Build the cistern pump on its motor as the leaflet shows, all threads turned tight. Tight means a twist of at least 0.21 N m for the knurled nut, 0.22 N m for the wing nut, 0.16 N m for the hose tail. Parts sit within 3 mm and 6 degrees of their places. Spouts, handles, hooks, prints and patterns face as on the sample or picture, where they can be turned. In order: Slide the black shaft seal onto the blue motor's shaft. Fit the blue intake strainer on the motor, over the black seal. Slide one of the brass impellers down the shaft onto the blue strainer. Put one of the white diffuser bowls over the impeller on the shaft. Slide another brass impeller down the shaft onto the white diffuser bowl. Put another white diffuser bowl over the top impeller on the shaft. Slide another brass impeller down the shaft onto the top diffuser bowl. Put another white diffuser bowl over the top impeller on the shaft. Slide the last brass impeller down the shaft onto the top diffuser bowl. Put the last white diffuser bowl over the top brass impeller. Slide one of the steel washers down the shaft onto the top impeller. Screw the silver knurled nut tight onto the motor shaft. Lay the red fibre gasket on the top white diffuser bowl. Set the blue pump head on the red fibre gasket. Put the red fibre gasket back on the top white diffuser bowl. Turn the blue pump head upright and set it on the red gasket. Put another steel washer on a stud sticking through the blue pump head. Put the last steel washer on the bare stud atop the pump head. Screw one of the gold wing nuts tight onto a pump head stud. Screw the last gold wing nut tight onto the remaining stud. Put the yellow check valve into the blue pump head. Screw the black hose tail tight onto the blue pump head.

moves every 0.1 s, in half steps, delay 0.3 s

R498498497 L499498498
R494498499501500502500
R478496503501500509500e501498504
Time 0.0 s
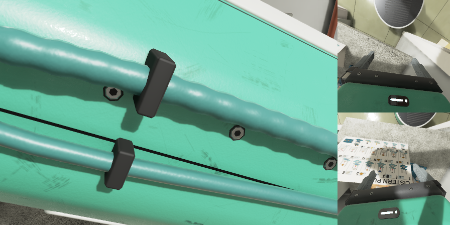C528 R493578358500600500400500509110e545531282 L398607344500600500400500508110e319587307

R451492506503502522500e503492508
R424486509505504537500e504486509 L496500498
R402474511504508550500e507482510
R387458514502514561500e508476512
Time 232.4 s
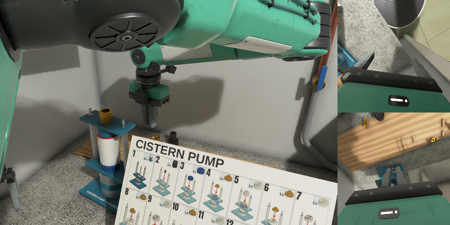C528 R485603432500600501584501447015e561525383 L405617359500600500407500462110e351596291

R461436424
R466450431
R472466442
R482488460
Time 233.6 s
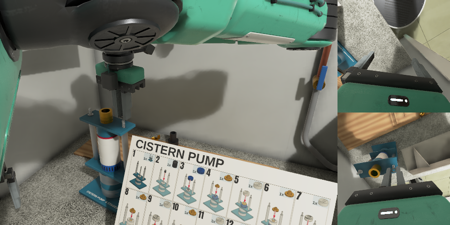C528 R472583404500600500584501447015e562521383 L405617360500600500407500462110e351596291

R497506497
R497508497
R497508499
R499508498
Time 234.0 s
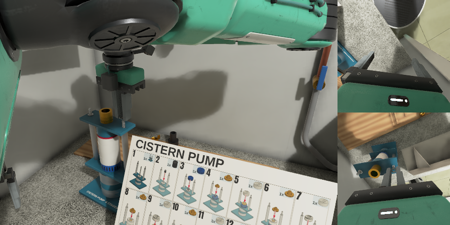C528 R472584404499600500585501447015e562521383 L405617359500600500407500462110e351596291

R499506498
hold
hold
R499498496
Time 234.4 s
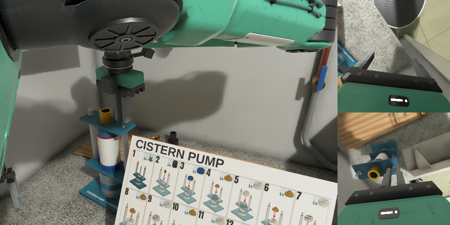C528 R472586404499600500584501447015e562522383 L405617359500600500407500462110e351596291

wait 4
R499500496
hold
hold
R499498496
hold
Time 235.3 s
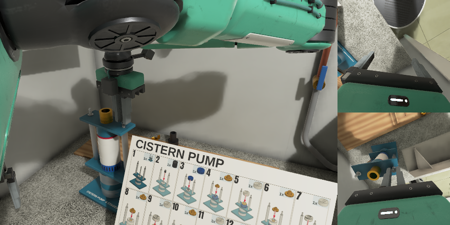C528 R472586404499600501584501447015e562522383 L405617359500600500407500462110e351596291

R499500496
R499506496
R499512496
R499512496
R499510496
R499510496
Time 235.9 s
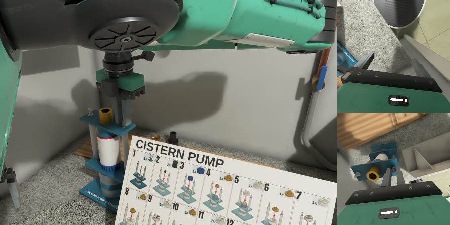C528 R472587404499600501584501446015e562523383 L405617359500600500407500462110e351596291

R499506496500500500513
R499502496
hold
hold
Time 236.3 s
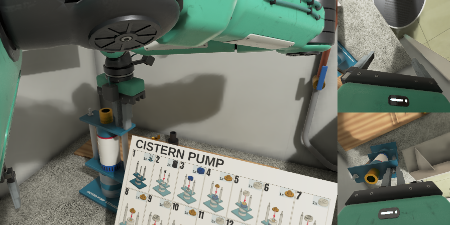C528 R472590404499600501584501446015e562524383 L405617359500600500407500462110e351596291

R501494496
R501482496
R499460498
R497440499
R499442503
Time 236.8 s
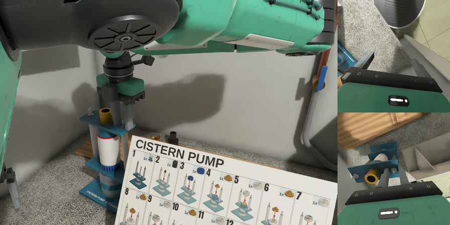C528 R472590404499600500584501447028e562524383 L405617359500600500407500462110e351596291

R499462509502500499500
R503492522504500499500
R508520542505500496500
R512542559508502493500
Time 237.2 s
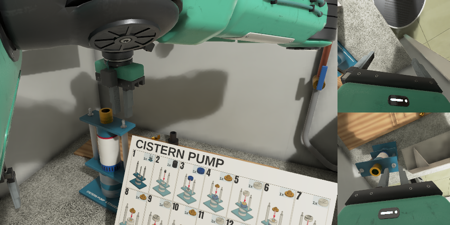C528 R472579405499600501584501446028e562520383 L404617359500600500407500462110e351596291

R513554576512502492500
R516560585514502493506
R518564589514500493500e478520516
R520564588514500491500e473520520
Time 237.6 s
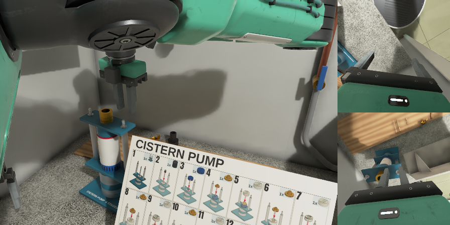C528 R473583413502600504584501446028e561522384 L405617359500600500407500462110e351596291

R518562589514500491500
R517562587516502490500
R518562589516502490500
R518562589514500493500
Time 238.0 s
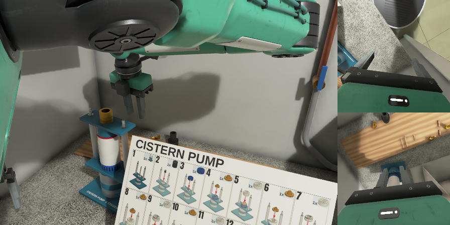C528 R477597433508599513584501446034e556526388 L405617359500600500407500462110e351597291

R518562589514500493500
R517564587516502490500
R517562587516502490500
R516562585514500491500
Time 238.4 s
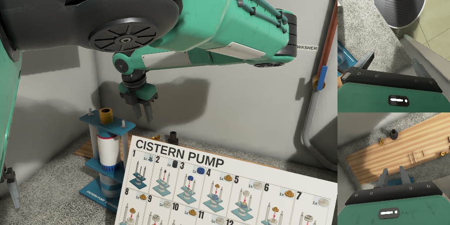C528 R481610452514596523584501445034e549532391 L404617359500600500407500462110e351597291

R515560581514500493500
R512560566511500494500
R509562544509500495500
R506556523
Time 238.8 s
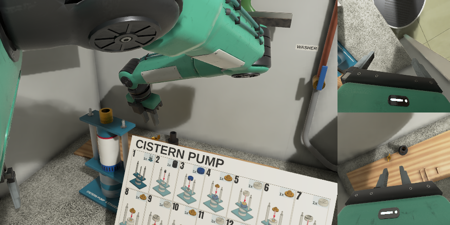C528 R484624472520593532583501444034e539540396 L405617359500600500407500462110e351597291

R503542508
R500524500
R499508498502500499500
hold
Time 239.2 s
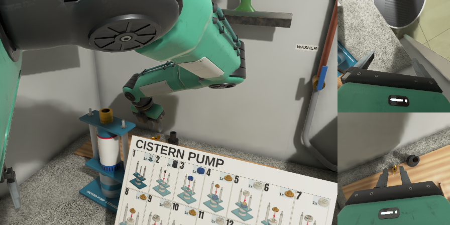C528 R486637483523590537583501444034e528547398 L404617359500600500407500462110e351597291

hold
R497498497
hold
hold
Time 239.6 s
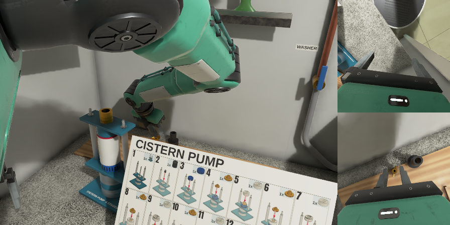C528 R487640483524590538583501444034e526548398 L405617359500600500407500462110e351597291

R499504498
R499514498
R499524496
R501528496
